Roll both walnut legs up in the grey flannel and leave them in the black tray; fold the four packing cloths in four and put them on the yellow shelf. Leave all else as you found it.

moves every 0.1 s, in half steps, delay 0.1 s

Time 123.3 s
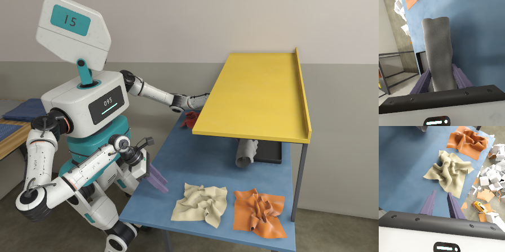C531 R461687445547588507513500401036e376641389 L556695523546585476418552525063e471665585

R497500499 L498498554501492502500 B500500478
L497500558503490501500 B500500477
R499500498 L500498559502490499500 B500500476
R499500498500502500500 L499498558500492500500 B500500476
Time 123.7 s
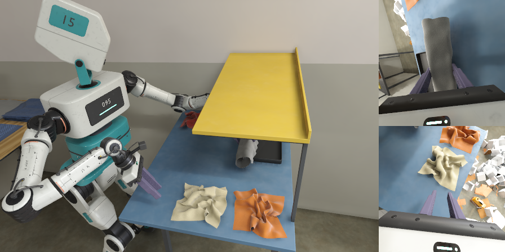C531 R456687439547588504507500400036e366640389 L556695523546586476418551526063e473666586

R497500499 L498498560500492500500 B500500476
L498500562500490500500e482506538 B500500476
L498498562500490500500 B500500475
R499500498 L498498562500490500500 B500500475
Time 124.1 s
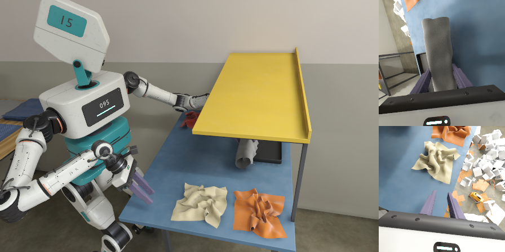C531 R449687432548588499498500400036e356640390 L556695522546585476418551526063e475666587

L499498564500490500500 B500500475
L499498564500490500500 B500500475
L497500565500490500500 B500500475
L496500563500490500500 B500500476
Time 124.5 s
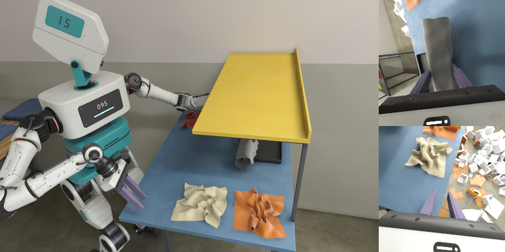C531 R441687427547588496490501400036e346640391 L556695522546585475418552526063e476666588

L499498564500490500500 B500500476
R501500502 L499498564502490499500 B500500476
L498498562502490499500 B500500476
L498498560500490500500e479498537 B500500477
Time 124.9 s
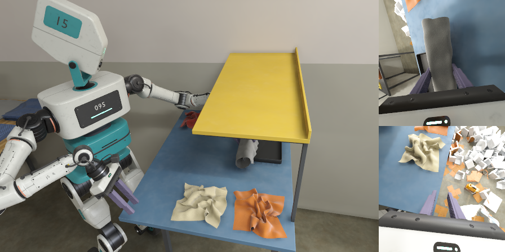C531 R435687422547588493484501401036e336640394 L556695522546585475418552526063e477664591

L498498560501490502500 B500500477
R502498499 L498500560501490502500 B500500477
L499498558500492500500 B500500478
R503500501 L499498558502492499500 B500500479
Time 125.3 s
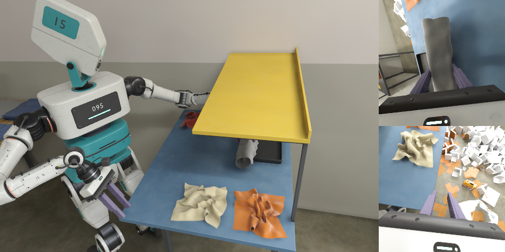C531 R427687418546588489476501403036e328641396 L556695522546586476418551526063e478663591

R503500503500498500500 L499498558502490499500 B500500480
L498498556500490500500 B500500481
L499500551500492500500 B500500481
R503500501 L498498549500492500500 B500500482
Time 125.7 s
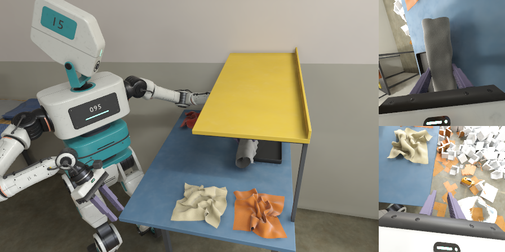C531 R421687415546588487471501404036e321641399 L556695523546585476418551526063e477663592

L499498547500492500500 B500500483
R503500501 L499498547502492499500 B500500484
R503500501 L499500545502492499500 B500500485
R503500501500498500500 L498498543500494500500 B500500486
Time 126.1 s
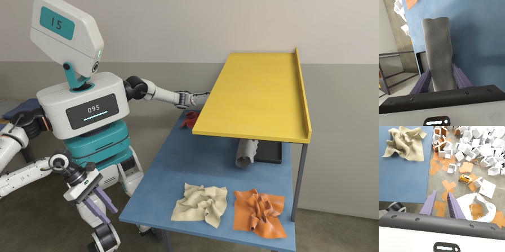C531 R416687412545588484466501406036e315641402 L556695524546585476418552525063e476664591

R503500501 L499498539500494500500 B500500487
R504500501 L498500537500494500500 B500500488
R504500501 L499500534500494500500 B500500489
R505500502500498500500 L499498532500496500500e486500515 B500500491
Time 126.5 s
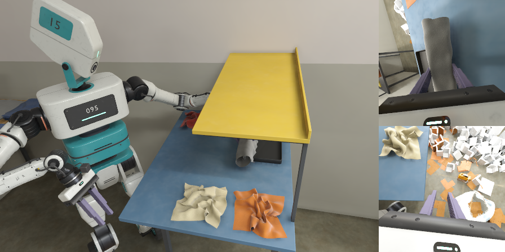C531 R412687411544588483463501407036e311641404 L556695525547585476418552525063e475666590

L499498528500496500500 B500500492
R503500503 L500498523500496500500 B500500493
R504500501 L498498520502496499500 B500500494
R504500501 L500498519502496499500 B500500496
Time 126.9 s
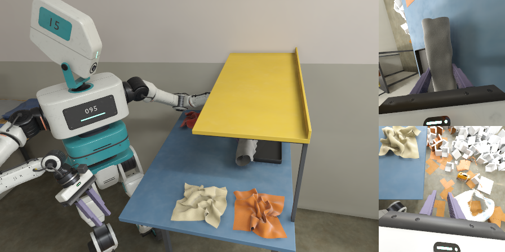C531 R410687410544588482461501408036e309641405 L556695526546585476418551524063e474667589

R504500501500498500500 L499498515 B500500497
R505500502 L498500513
L499500509500498500500
R503500501 L500498506
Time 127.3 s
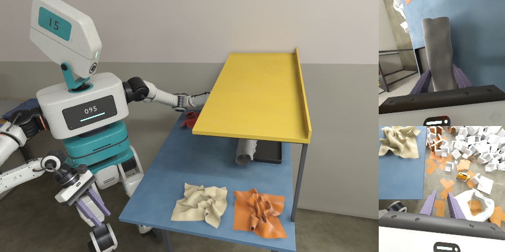C531 R410687410544588482461501408036e309641406 L556695528547585477418551524063e473667589

R503500501500498500500 L499496504
L499498503
hold
hold
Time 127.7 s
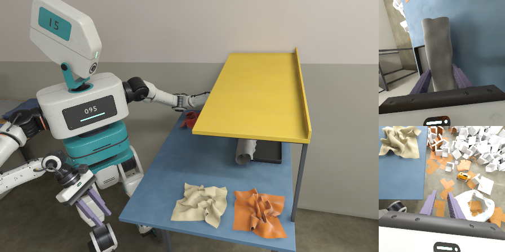C531 R411687410544588482462501407036e309642406 L556695529547585478417551523063e472667590

L505496509
L512492517499500498500
L519490525
L525490529499500496500
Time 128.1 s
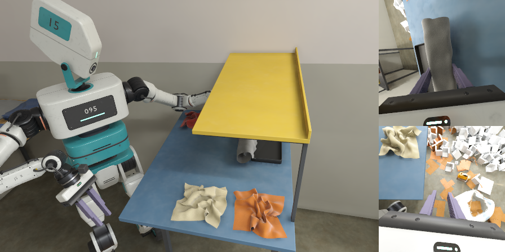C531 R411687410544588482462501407036e309642406 L557694531547585478418552523063e472667590

L530490532
L531492534501498496500
L532496536503498501500
L532500536503500508500
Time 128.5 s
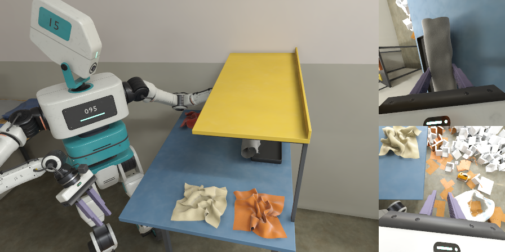C531 R411687410544588482462501407036e309642406 L564693539549584478419553522063e472666591

L532504531504500511500
L533506527505498513500
L529506515505498515500
L525506506504500518500
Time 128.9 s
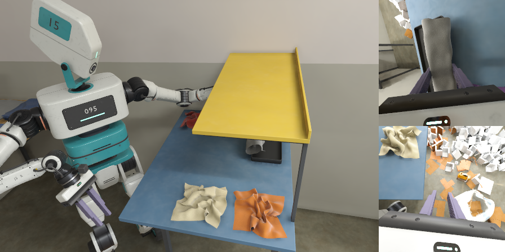C531 R411687410544588482462501408036e309642406 L570694545542589480414546524063e479660590

L525510500504500518500
L524512496507500519500
L521512493506502517500
L522508497504500511500
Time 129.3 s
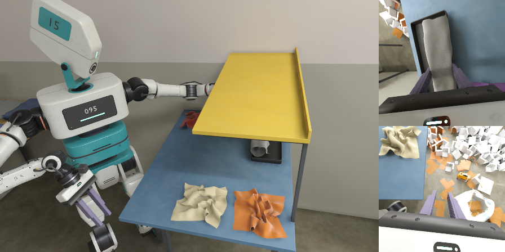C531 R411687410544588482462501408036e309642406 L576697545526595484408530526063e489649585

L522506497502498506500
L522504497
L520506495500500500500
L518506496501500502500
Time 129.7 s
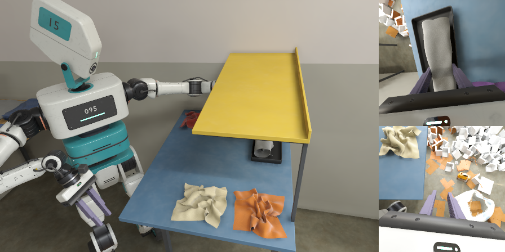C531 R411687410544588482462501408036e309642406 L581699544522596485407525525063e495641579

L518506496
L518506496
L518508496
L515506495
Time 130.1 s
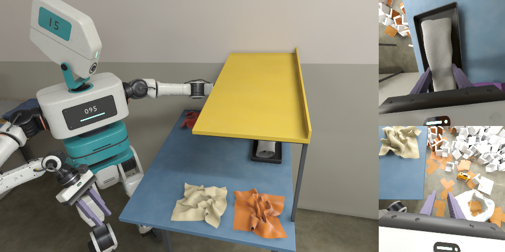C531 R411687410544588482462501408036e309642406 L585701543521597486406524525063e498642573

L513508495
L512508498500500500500
L508508497
L506506498501500502500
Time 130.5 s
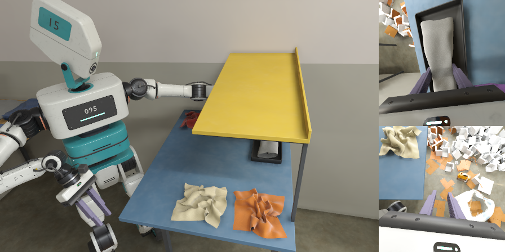C531 R411687410544588482462501408036e309642406 L587703542521597485406524526063e500642567

L504506499
L504506499
hold
hold
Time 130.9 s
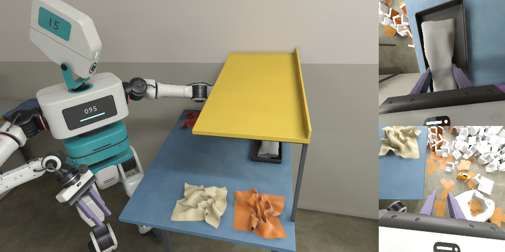C531 R411687410544588482462501408036e309642406 L588704542519597486406523526063e501642564

hold
L502502499500500500513
hold
hold
L501502502
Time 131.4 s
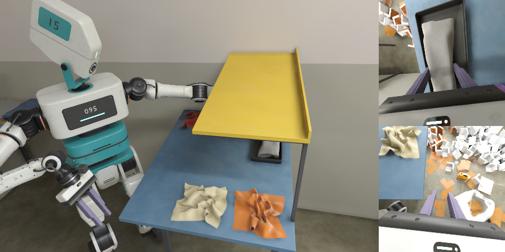C531 R411687410544588482462501408036e309642406 L588704542519597486406522526076e501642564

hold
hold
hold
L500496500
L500494500
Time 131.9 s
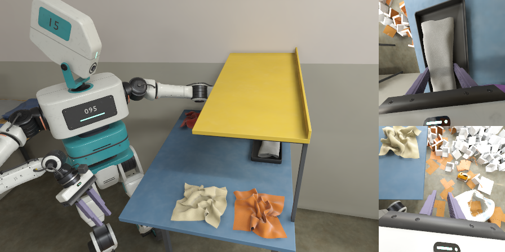C531 R411687410544588482462501408036e309642406 L588704542519597486406523526076e501642564

L500490500499500498500
L498486501499500496500
L496484501499502496500
L496484501499500496508
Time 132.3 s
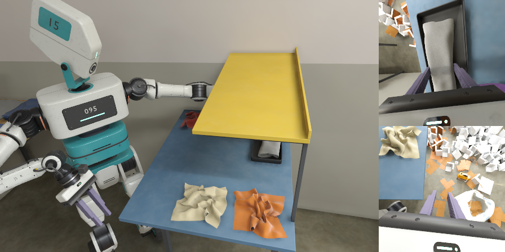C531 R411687410544588482462501407036e309642406 L588702542521597485406524525076e500642566

L496482501497500491500e487490547
L496484501495500487500e479488560
L496484499495500485500e477496555
L492482496495502485500e472508548
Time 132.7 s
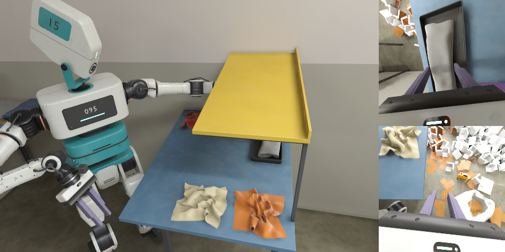C531 R411687410544588483462501407036e309642406 L587698543529594483409532525084e497640576

L491482499495502485500
L486484503495500480500
L483482506494500477500
L478478510495500479500
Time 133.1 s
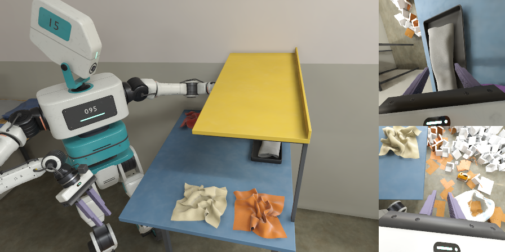C531 R411687410544588483462501407036e309642406 L585694542542589480415546524084e490645585

L472482510494500483500
L464488506496500489500
L455490503497500492500
L451492500498500494500
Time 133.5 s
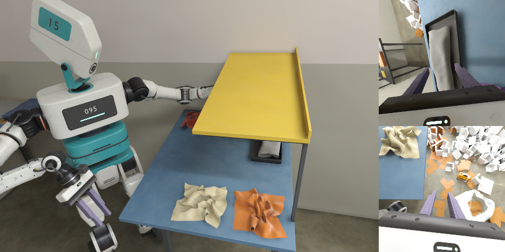C531 R411687410544588483462501407036e309642406 L578690544552582476421557522084e480657591

L451494500499500496500
L457496498499500498500
L468498499499500498500
L480500498
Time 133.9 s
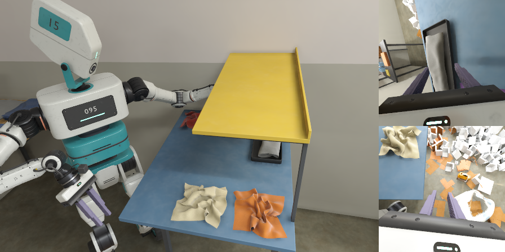C531 R411687410544588483462501408036e309642406 L568689544555580476423560521084e471663594

L491502499500500500500
hold
hold
R500500500500500500494 L498500501501500502460
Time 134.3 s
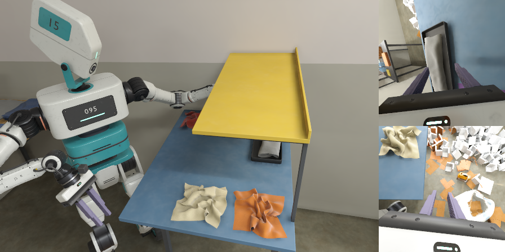C531 R411687410544588482462501407036e309642406 L566689544555580476423560521084e469665595

R499500496501496502500 L487500494501500502460
R497500491501490504500 L474500486499500504460
R492502484499486504500 L457502479501500508500
R491502480500484506500 L444502473502502512460
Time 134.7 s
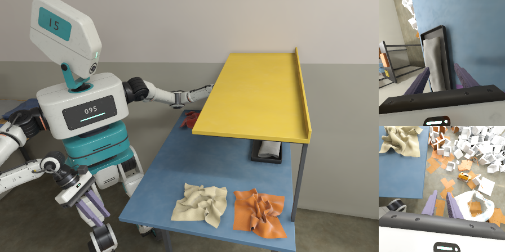C531 R410687409543589485467500406030e309641406 L562689542554581476422558521069e468665595

R490502478501480508500 L436502467502502512471
R490502478501478508500 L432504464500502513500
R488504479501478508500 L430504463501502515500
R488504479501478510500 L432502462501502515500
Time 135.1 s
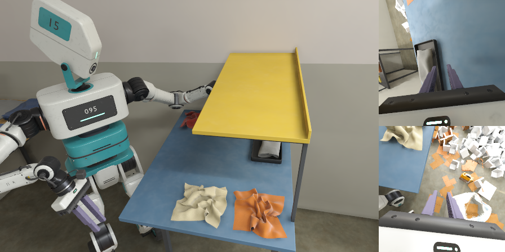C531 R409687405540591491479499402030e308639406 L550689536547585476418552523033e467666596

R489502481501478510500 L436500461501502515500
R490502482501478508500 L437502459501502515500
R490504482501478508500 L440502455501500515500e520486495
R490504482501478508500 L442502455501500515500
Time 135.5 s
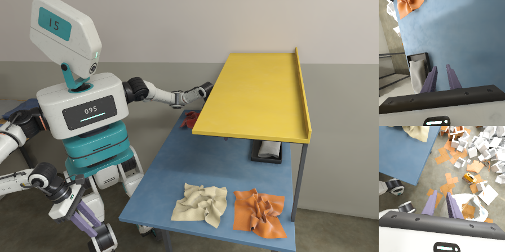C531 R406688400534594499498500400030e308638405 L534690526537590477413542524029e469665595

R490504482499480509500 L442502455503502514500
R490504482498482507500 L443502452502502512500
R490504484498482505500 L444502450502500512500
R488504485498482505500 L444500450503500514500
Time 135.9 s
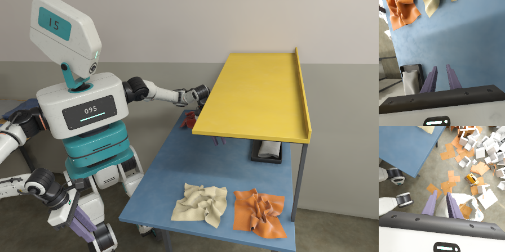C531 R404689396529596504514500401030e311637404 L521690516529593478409534525029e475661593

R488504485498482507500 L444502450503502514500
R490504484498480507500 L446502449503502514500
R490504484498480505500 L445502447503500514500
R488504485498482505500 L447502444500500513500
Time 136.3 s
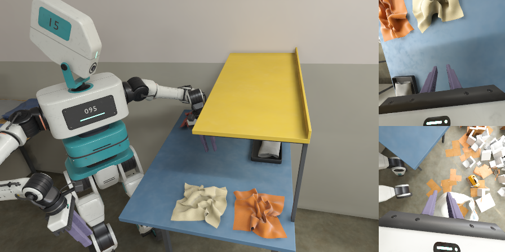C531 R401690394524597506526499404030e312637404 L510690506521596481407525526029e484655587

R489504487498484505500 L450504448500502513500
R490504489498484505500 L456504452500500513500e537464460
R490504489498484505500 L457504449502500512500e528508441
R490504489498482505500 L454504442500500513500e518544424
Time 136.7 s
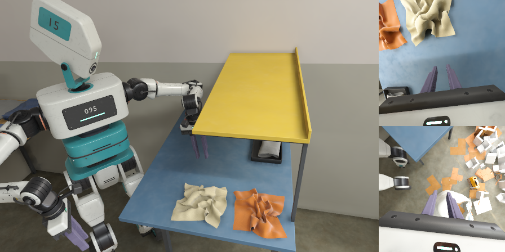C531 R399691390519598507540499409030e314636404 L499691494511598484405515525029e494644580

R490506489498482505500 L452504436500502513500e516542418
R488506489498482505500 L450504437503502514500e516526418
R488506491498482505500 L455502439502500512500e514510425
R490504491499484504500 L462502446501500510500e512500437
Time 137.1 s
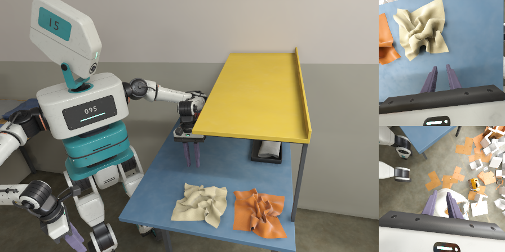C531 R396692388514599508553499415030e315636403 L488692481502599486404506527029e498652562

R494504494499488504500 L470504456501500508500e509496452
R494502496499492503500 L478502467500500506500e505496466
R495502498498494501500 L487500481499500504500e502498482
R497500499
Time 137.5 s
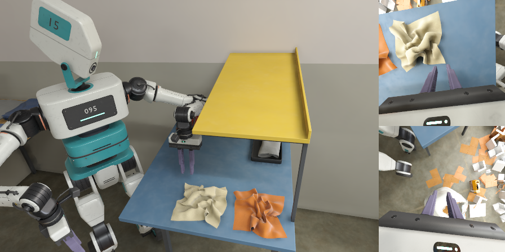C531 R395693387511599509559500420030e316635403 L483693473497599487404501526029e500652550

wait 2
L500500500
L499500498
B500500501
R503500501 L499500498 B500500503
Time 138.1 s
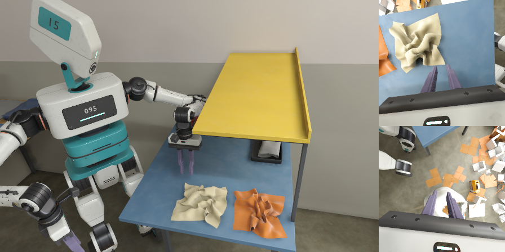C531 R395693387511599508560500420030e316635403 L482693472496599487404500526029e500652550

R507500502 L499500496500502500500 B500500505
R507500502500498500500 L499500496 B500500506
R506502500 L498500494500502500500 B500500507
R504500501 L497500491500502500500 B500500509
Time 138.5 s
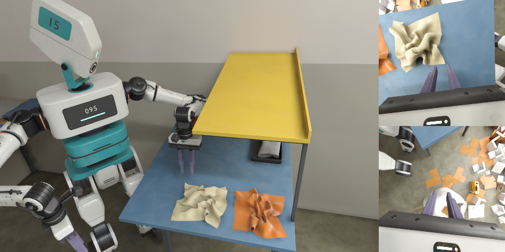C531 R398693387511599509562500421030e318635402 L482693473496599487403500526029e500652551

R507500502 L494500489500502500500 B500500510
R507500502500498500500 L493500487500504500500 B500500512
R504500501 L492500484500504500500 B500500513
R504500501 L493500481500504500500 B500500514
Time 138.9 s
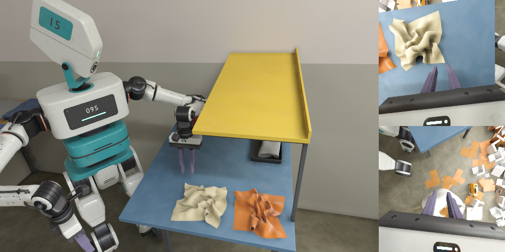C531 R403693388511599509565500424030e323635401 L483693474496599487403500525029e499653552

R504500501 L493500479500506500500 B500500515
R504500501500498500500 L490500478500506500500 B500500516
R505500502 L490500478500506500500 B500500517
R505500502 L490500476500506500500 B500500518
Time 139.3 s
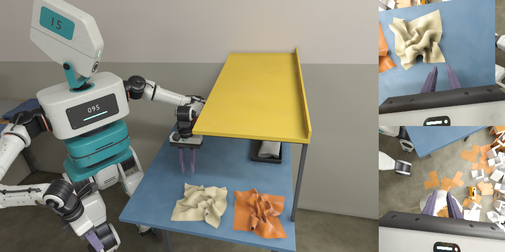C531 R410693390510599510569500428030e330635398 L483693474496599487403500524029e497654552

R505500502 L489500474500506500500 B500500520
R504500501500498500500 L488500472500508500500 B500500521
R504500501 L488500470498508501500 B500500521
R503500501 L487500469498508501500 B500500521
